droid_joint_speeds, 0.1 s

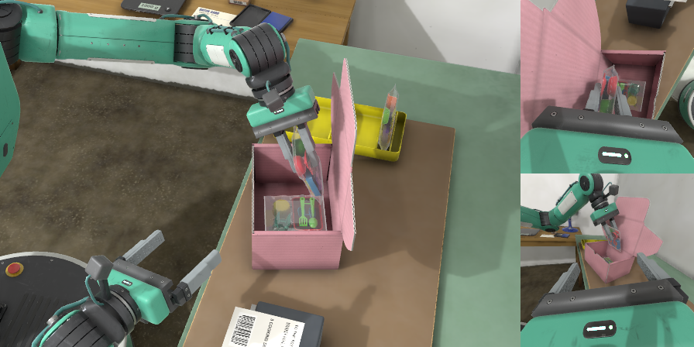R joints 24 29 -5 125 -95 61 -43, 547 -137 215, 44 90 -7, 86 -39 32, 110. L joints 71 28 -48 97 62 -90 -31, 696 99 192, 46 -33 -82, -89 -17 -43, 24. Torso joints 493. Base. Camera 765 -696 1022, -12 67 -74, 98 19 1

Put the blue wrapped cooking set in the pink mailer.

[0.00, 0.00, 0.01, 0.00, 0.00, 0.00, 0.00, 0.00, -0.32, 0.09, -0.16, 0.17, -0.45, 0.38, 0.06, 0.83, 0.000, 0.000, 0.000, 0.00]
